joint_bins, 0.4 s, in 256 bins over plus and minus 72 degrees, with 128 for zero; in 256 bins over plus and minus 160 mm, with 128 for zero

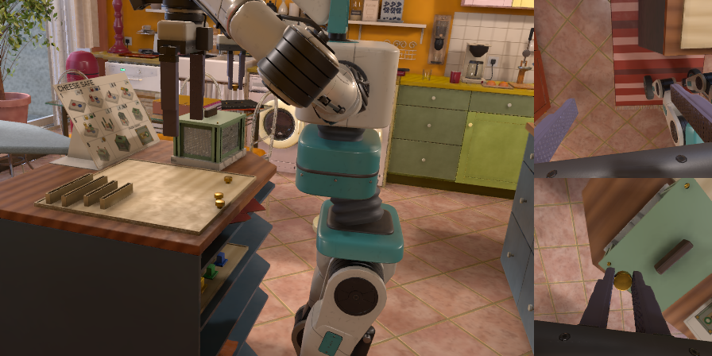R joints 127 74 -107 92 -81 109 -98, 412 -474 1114, 1 -2 -100, 90 43 0, 24. L joints 151 76 -114 115 -61 115 -137, 310 370 1170, 0 0 -100, 0 -100 0, 128. Torso joints 392. Base. Camera 38 1182 1356, 14 -94 -32, -98 -16 5

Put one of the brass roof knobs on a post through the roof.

128 132 131 127 127 132 95 29 128 128 128 128 128 128 128 255 128 128 128 128
